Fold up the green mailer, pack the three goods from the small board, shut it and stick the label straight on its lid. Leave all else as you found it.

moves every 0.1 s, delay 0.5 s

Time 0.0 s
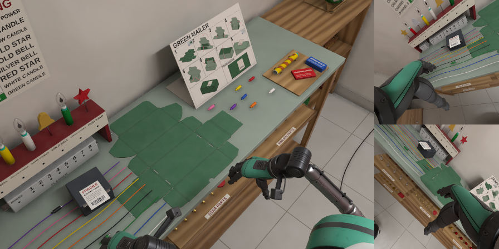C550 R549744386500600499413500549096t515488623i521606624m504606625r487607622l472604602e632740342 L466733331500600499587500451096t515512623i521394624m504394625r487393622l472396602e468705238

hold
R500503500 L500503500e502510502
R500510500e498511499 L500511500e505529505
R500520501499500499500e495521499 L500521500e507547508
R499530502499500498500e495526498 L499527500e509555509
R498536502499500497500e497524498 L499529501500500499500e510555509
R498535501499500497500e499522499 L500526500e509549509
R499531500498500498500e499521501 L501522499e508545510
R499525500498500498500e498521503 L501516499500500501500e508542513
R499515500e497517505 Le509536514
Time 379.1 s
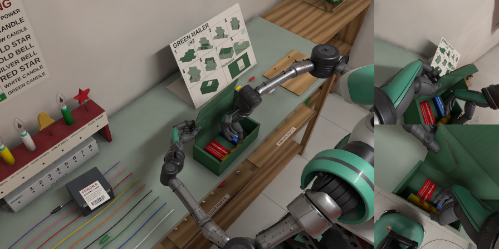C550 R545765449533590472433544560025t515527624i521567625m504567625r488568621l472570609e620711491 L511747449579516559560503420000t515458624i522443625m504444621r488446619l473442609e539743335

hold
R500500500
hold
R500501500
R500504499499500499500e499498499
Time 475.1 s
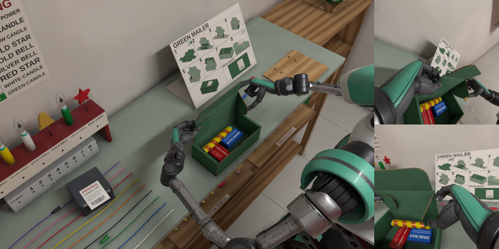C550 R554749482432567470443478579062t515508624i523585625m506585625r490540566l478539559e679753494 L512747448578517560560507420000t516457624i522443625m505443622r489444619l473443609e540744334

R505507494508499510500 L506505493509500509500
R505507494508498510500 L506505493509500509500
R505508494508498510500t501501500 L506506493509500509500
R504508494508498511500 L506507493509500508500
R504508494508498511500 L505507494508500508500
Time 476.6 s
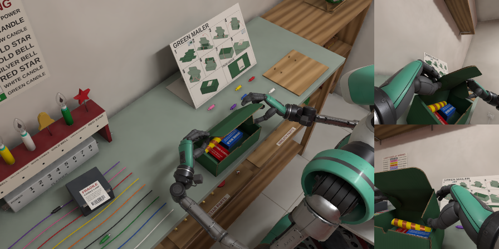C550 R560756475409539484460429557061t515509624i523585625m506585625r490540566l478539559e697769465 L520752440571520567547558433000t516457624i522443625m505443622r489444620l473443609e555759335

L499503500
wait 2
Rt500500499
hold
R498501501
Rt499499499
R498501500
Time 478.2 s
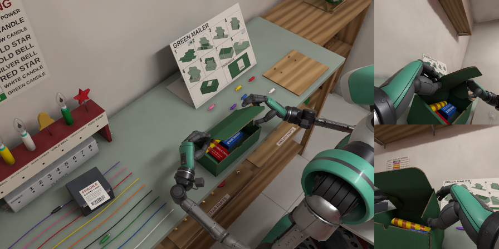C550 R560757475408536485462426555061t516509624i523585625m506585625r490540566l478539559e696771458 L520752439571520568545561435000t516457624i522443625m505443622r489443620l473443609e556761336

R508483516497499487500e512449576
R504483515496499483500e504438578
R502486512495500480500
R500488509496500480500
R500490507496500480500
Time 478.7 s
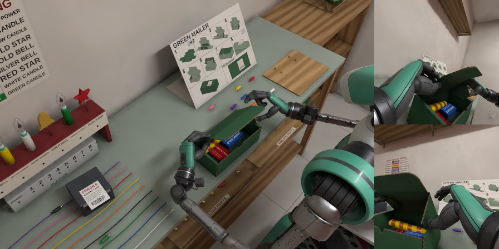C550 R563754478409538485460427555063t514507624i523585625m506585625r490540566l478539559e700768465 L520752439571520568545561435000t516457624i522443625m505443622r489443620l473443609e556761336

R498491505495500480500
R497491504495500480500
R495491503495499480500
R495492502495499480500
R494492501495499480500
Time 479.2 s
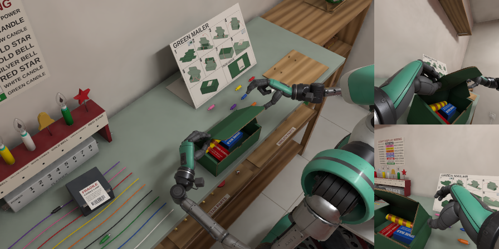C550 R566748484423561480441445559062t515508624i523585625m506585625r490540566l478539559e701741497 L520752439571520568545561435000t516457624i522443625m505443622r489443620l473443609e556761336

R493493500495499480500
R491493499495499481500
R490495497496499481500
R489496495496499480500e457488504
R486496493495499480500
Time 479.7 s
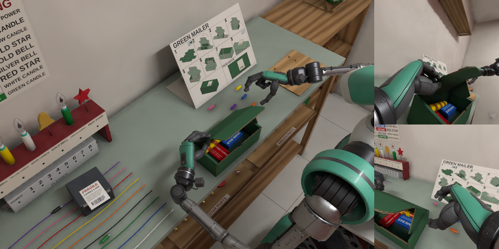C550 R566745486448581474427473562062t515508624i523585625m506585625r490540566l478539559e690730507 L520752439571520568545561435000t516457624i522443625m505443622r489443620l473443609e556761336

R483497489495500481500
R479499485496500481500
R475500480496499481500
R472502476496499480500
R470503473495499481500
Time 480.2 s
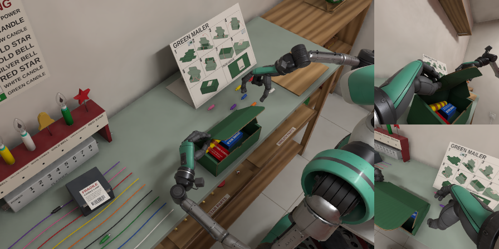C550 R563742484482592466422507562062t515508624i523585625m506585625r490540566l478539559e666725510 L520752439571520568545561435000t516457624i522443625m505443622r489443620l473443609e557760336

R469503472496500481500e445481472
R469504471496500481500e448473469
R469504471496500481500e450467463
R469504472496500483500e454471456
R469503471497500487500e458474450
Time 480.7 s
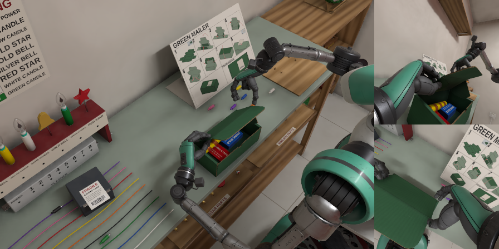C550 R554742476511591459428535559062t515508624i523585625m506585625r490540566l478539559e643720505 L520752439571520568545561435000t516457624i522443625m505443622r489443620l473443609e557761336

R471504471498500492500e466478450
R472503472e473480452
R478502480e482487463
R488501490 Lt501472486r500505498
hold
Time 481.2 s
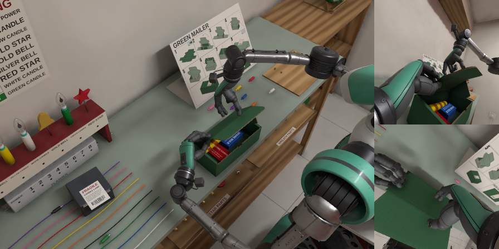C550 R540743461540579453444562555062t515508624i523585625m506585625r490540566l478539559e617707488 L520752439571520568545561435000t516457624i522443625m505443622r489443620l473443609e556761336

hold
hold
R499500500
Rt500495501i500507499m500503500r500500501
Rt499480499i500522495m499516498r500502515l501499506
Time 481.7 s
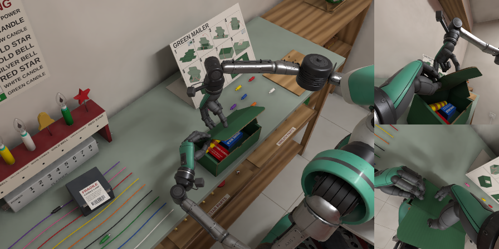C550 R529744449546575452449567554062t515508624i523585625m506585625r490540566l478539559e604699467 L520753439571520568545561435000t516457624i522443625m505443622r489443620l473443609e557761336

Rt499467492i499536487m499530492r497526542l499506528
Rt501463483i498535485m498538486r497568545l495539545
Rt500473483i498521488m498527488r497586523l490579524
Rt499486489i499511492r500567499l489577500
Rt500494494m499508495r502527492l496550480
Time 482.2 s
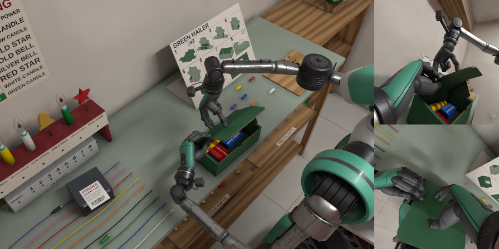C550 R529744449546575452448566554067t515506624i523589625m507586625r490540566l478539560e605699467 L520753439571520568545561435000t516457624i522443625m505443622r489443620l473443609e556761336

Rr501511494l500517485
R500501500l501506493
R503507497m500501499
R506513493l500502497e507502514
R508516492501500500500e507502515
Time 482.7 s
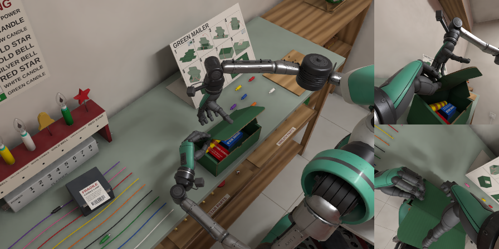C550 R529744449546575452448566554096t514465609i521627609m504626612r487620610l470607599e605699467 L520753439571520568545561435000t516457624i522443625m505443622r489443620l473443609e556761336

R507514493501500501500e507503514
R505511495502500502500
R503507496502500503500
R502505497503500503500
R501505498504500504500 Lt501471485i498514494
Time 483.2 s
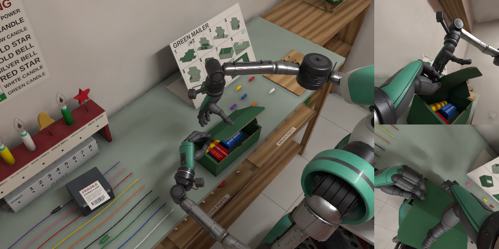C550 R531747447546575452448566554096t515464607i522629607m504630608r488631604l470623585e606700472 L520753439571520568545561435000t516457624i522443625m505443622r489443620l473443609e557761336

R501505499505500504500
R501504499504500504500
R501505499504500504500
R501506499504499504500
R501506499504500504500t499500500 Lt503471485i498512495r500506497
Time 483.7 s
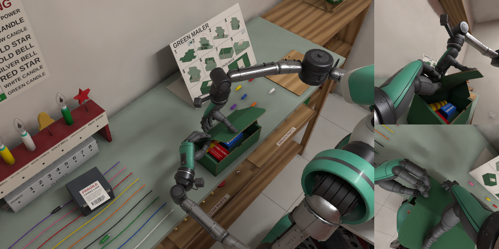C550 R533752445542579455446561557096t515464606i522629607m504630608r488631604l470623586e609701476 L520753439571520568545561435000t515458624i522444624m505443622r489443620l473443609e557761336

R501505500504500504500
R500503500503500503500
R500502500 Li500510496r500506497
hold
Rt498501501
